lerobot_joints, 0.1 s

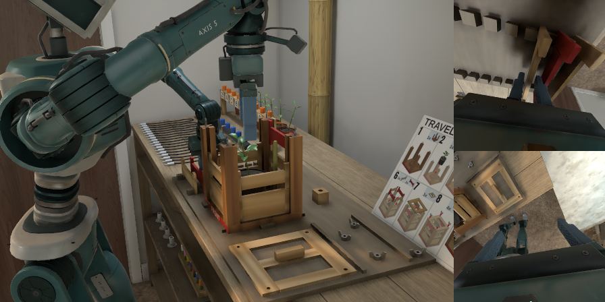R joints 125 56 -97 96 113 -110 43, 423 -300 395, -1 0 -100, 0 -100 0, 110. L joints 96 71 -123 123 71 -80 -17, 326 358 57, -8 25 -97, -95 -30 0, 22. Torso joints 469. Base. Camera 375 -1131 638, 1 94 -33, 100 -3 -4
{"right_j1.pos": 125.5, "right_j2.pos": 55.9, "right_j3.pos": -96.9, "right_j4.pos": 95.7, "right_j5.pos": 112.8, "right_j6.pos": -110.5, "right_j7.pos": 42.7, "right_grip.pos": 100, "left_j1.pos": 95.7, "left_j2.pos": 70.8, "left_j3.pos": -123.2, "left_j4.pos": 122.6, "left_j5.pos": 71.2, "left_j6.pos": -80.1, "left_j7.pos": -16.9, "left_grip.pos": 20, "t1.pos": 469.3, "forward.pos": 0.0, "left.pos": 0.0, "turn_left.pos": 0.0}

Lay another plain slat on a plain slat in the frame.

{"right_j1.pos": 125.5, "right_j2.pos": 55.9, "right_j3.pos": -96.9, "right_j4.pos": 95.7, "right_j5.pos": 112.8, "right_j6.pos": -110.5, "right_j7.pos": 42.7, "right_grip.pos": 100, "left_j1.pos": 95.7, "left_j2.pos": 70.9, "left_j3.pos": -123.2, "left_j4.pos": 122.9, "left_j5.pos": 70.6, "left_j6.pos": -80.1, "left_j7.pos": -16.4, "left_grip.pos": 0, "t1.pos": 469.4, "forward.pos": 0.0, "left.pos": -0.1, "turn_left.pos": 0.0}
